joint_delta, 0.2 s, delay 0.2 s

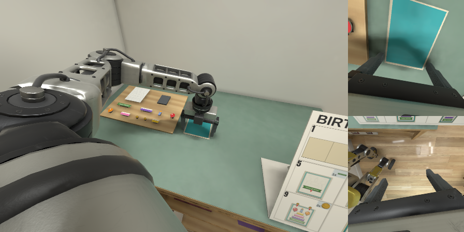R joints 130 71 -124 132 -78 85 11, 319 -271 1037, 0 0 -100, 71 -71 0, 100. L joints 68 60 -85 102 -104 78 74, 425 296 870, 0 0 -100, 52 -85 0, 110. Torso joints 446. Base. Head 49 44. Camera 94 62 1324, 47 55 -69, 75 -66 0

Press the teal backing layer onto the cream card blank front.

L516494512469516518471440 B500500500 E500500
